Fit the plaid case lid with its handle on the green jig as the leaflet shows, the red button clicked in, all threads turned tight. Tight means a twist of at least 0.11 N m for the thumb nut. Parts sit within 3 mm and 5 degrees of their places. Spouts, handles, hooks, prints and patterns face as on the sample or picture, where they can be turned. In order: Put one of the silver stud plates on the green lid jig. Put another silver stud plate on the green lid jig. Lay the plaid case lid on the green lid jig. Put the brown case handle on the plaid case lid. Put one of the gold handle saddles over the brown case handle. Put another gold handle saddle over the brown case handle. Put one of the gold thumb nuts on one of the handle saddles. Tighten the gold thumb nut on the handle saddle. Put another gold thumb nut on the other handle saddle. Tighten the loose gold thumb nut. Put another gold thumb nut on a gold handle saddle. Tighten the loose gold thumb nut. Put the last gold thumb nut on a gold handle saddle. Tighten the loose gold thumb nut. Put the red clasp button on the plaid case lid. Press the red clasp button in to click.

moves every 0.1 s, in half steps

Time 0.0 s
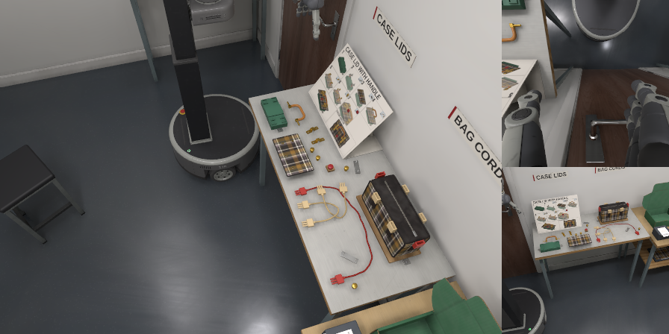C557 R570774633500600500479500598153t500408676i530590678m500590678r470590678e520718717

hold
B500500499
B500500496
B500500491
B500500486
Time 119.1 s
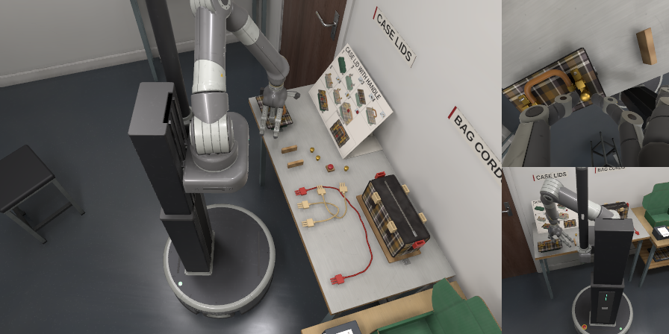C557 R524815527500600500477500403021t500477676i530623659m500521678r470624658e470666508

R500498498500392500500r500501499
R500498498500392500500
R500500500500394500500
R500500500500394500500
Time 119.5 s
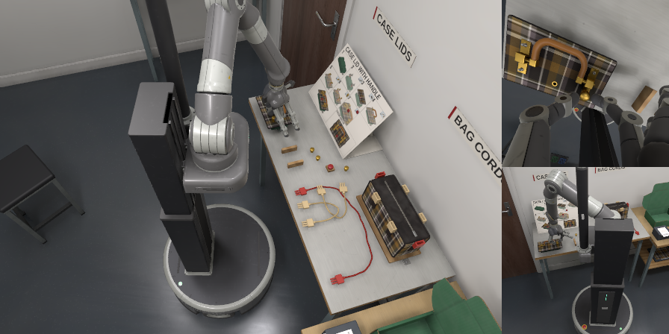C557 R525815527500600500565500424021t500477676i530624657m500521678r470624657e481660503

R500500500500392500500
R500500500500392500500
R500498500500394502500
R500498498500394502500
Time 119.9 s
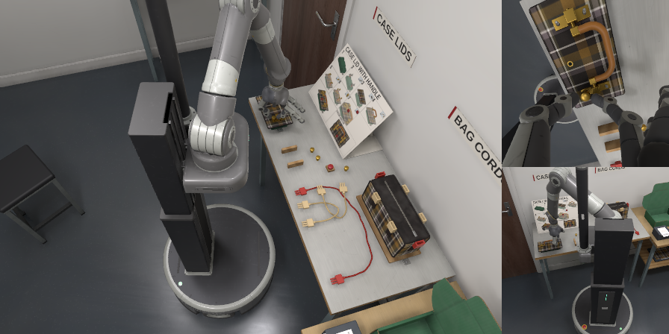C557 R525815528500600500599500487021t500477676i530624657m500521678r470625657e492657499

R500500498500394500500
R500500498500394500500
R500500500500394500500
R500500500500392500500
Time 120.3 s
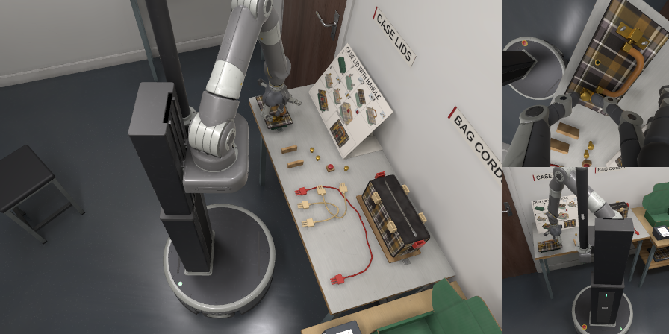C557 R525815528500600500569500573021t500477676i530624657m500521678r470625657e500656494

R500500498500392500500
R500500498498394500500
R500500500498394500500
R500500500500394502500
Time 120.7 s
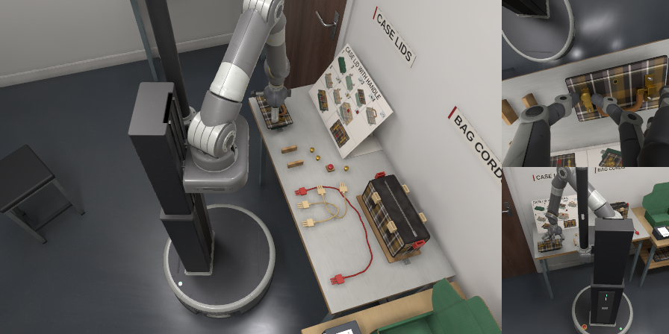C557 R524815528500600500492500600021t500477676i530624657m500521678r470625657e508656490

R500500500500394502500
R500500498500394500500
R500500500500394500500e526504484
R500500500500394500500
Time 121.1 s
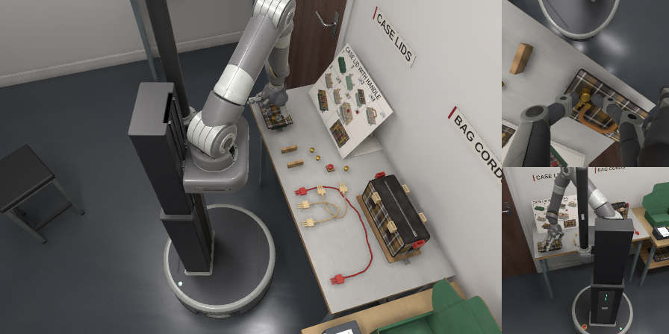C557 R524815528500600500421500561021t500477676i530624657m500521678r470625657e515657486

R500500500500392500500
R500500498500392500500
R500500498500394500500
R500502500500394500500
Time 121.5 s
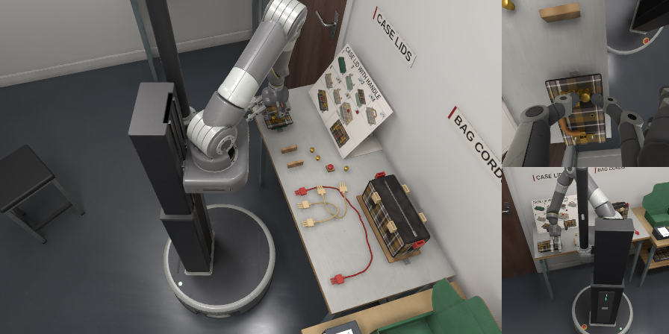C557 R524815527500600500402500482021t500477676i530624657m500521678r470625657e523659481

R500504500500400500500
R500502500500440500500
R500500500500482500500
R500500500500498500500
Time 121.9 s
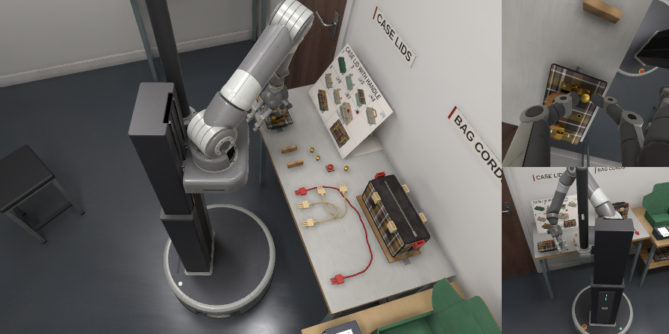C557 R525815527501600500416500446021t500477676i530624657m500521678r470625657e527660478

R500500500
hold
Rt500504500m500495500
hold
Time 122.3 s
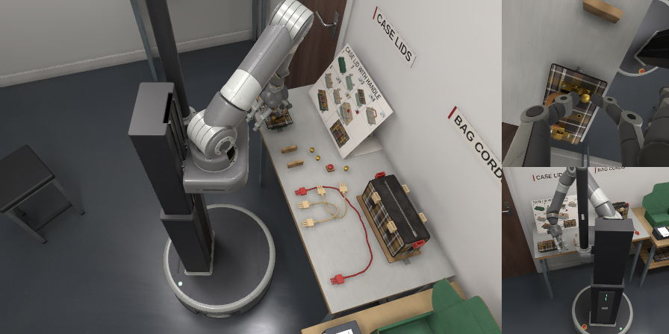C557 R525815527500600500415500447017t500478676i530624657m500519678r470625657e527661478

Rt500504500m500495500
R500500500t500504500m500500499
Rt500501499m500496498
Rt500504499i500495504m500491497r500495504
Rt500504498i500493506m500489496r500493506
Ri500492506m500490497r500493506
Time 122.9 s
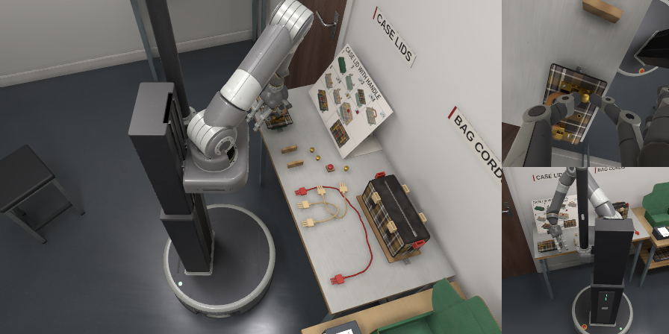C557 R524815527500600500415500447013t500481676i530620660m500517678r470621660e527661478

R500500500500508500500t500505498i500492506r500492506
R500500500500546500500i500492506r500492506
R500500500500588500500i500492505r500492506
R500500500500606500500i500492505r500492505e464488525
